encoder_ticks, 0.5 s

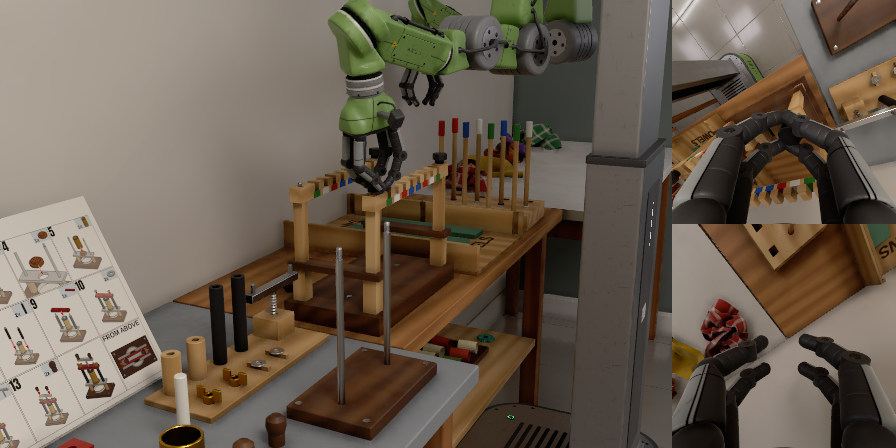R joints 21 -6 79 41 119 152 41, 504 -347 1037, 1 3 -100, 56 83 3, 33, tips 18 -25 146, 18 25 147, -18 24 146, -18 -25 147. L joints 77 -10 95 19 118 152 -82, 174 586 1020, -2 -19 -98, 52 84 -17, 0, tips 20 3 145, 18 -8 146, -18 -3 146, -18 8 147. Torso joints 791. Base. Camera -407 1739 1301, 48 -84 -26, -87 -49 -2
2284,1983,2949,2514,3402,3774,2516,33,18,-25,146,18,25,147,-18,24,146,-18,-25,147,2928,1933,3127,2261,3388,3779,1114,0,20,3,145,18,-8,146,-18,-3,146,-18,8,147,791,0,0,2048

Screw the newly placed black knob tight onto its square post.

2284,1983,2949,2514,3402,3774,2516,33,18,-25,146,18,25,147,-18,23,147,-18,-24,147,2904,1928,3145,2239,3373,3739,901,0,19,-7,140,18,9,138,-18,15,136,-18,-12,137,791,0,0,2048
